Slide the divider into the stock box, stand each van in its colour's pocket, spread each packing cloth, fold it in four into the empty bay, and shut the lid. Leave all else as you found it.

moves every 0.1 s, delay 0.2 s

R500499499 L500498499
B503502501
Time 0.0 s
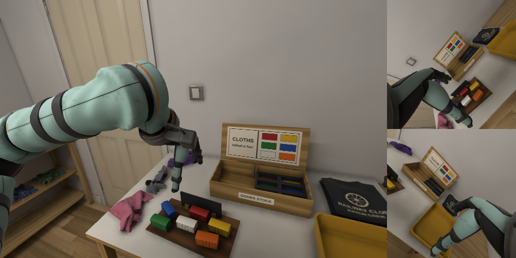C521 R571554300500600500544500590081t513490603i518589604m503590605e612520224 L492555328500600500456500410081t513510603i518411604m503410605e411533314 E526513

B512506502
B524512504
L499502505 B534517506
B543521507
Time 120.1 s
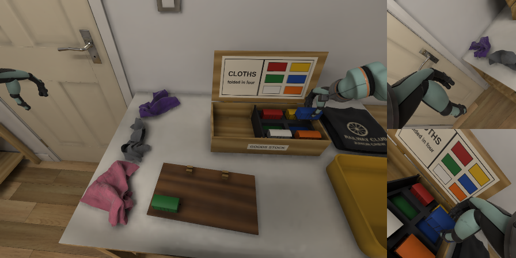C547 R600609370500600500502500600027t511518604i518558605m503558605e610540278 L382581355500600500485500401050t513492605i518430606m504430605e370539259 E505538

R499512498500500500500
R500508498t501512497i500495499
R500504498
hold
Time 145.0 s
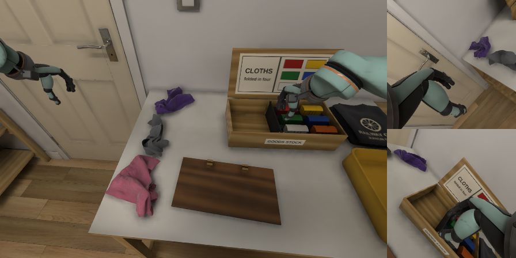C547 R564591350500600500498500600032t513517604i518562605m504562605e612525272 L402582362500600499485499401050t513492605i518430606m504430605e374543269 E505538

L515498504 B493515500
L515498504 B493514500
L517498504 B493515500
L517498504 B493515500
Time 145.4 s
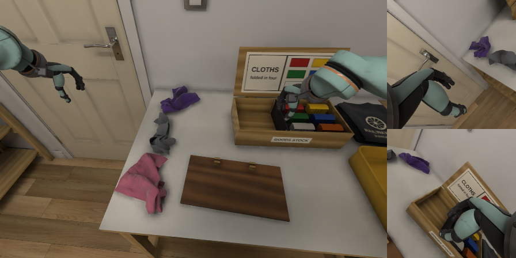C547 R564591350500600500498500600032t513517604i518562605m504562605e612525271 L408582364500600499485499401050t513492605i518430606m504430605e377544273 E505538

L516499504 B493515500
L516498504 B493515500
L516498505 B493516500
L517498505 B493516500
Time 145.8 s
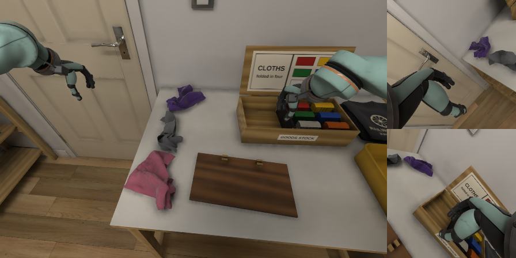C547 R564591350500600500498500600032t513517604i518562605m504562605e612525272 L415582367500600499485499401050t513492605i518430606m504430605e379546277 E505538

L516498504 B493515500
L516499504 B493515500
L517498504 B493515500
L517498504 B493515500
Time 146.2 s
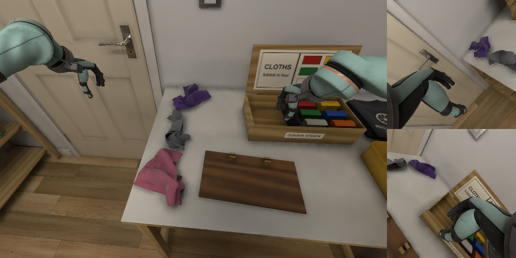C547 R564591350500600500498500600032t513517604i518562605m504562605e613525272 L422582369500600499485499401050t513492605i518430606m504430605e383547281 E505538

L515498504 B493515500
L515498504 B494514500
L515498504 B494514500
L515498504 B494514500
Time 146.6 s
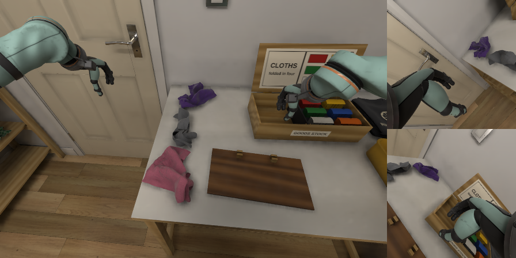C547 R564591350500600500498500600032t513517604i518562605m504562605e613525272 L429582371500600499485499401050t513492605i518430606m504430605e386547286 E505538

L514499503 B494514500
L513499503 B494513500
L513498503 B494512500
L513497503 B494512500
